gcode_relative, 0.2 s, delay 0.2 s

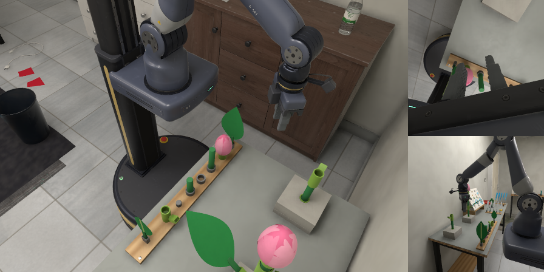R 479 -14 269, 1 0 -100, 68 -73 1, 32. Base. Camera 641 -575 850, -38 52 -77, 79 61 2

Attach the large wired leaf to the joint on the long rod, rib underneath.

G91 G1 X-22.3 Y6.3 Z-0.5 A-0.1 B-0.1 C-7.5 S31.8
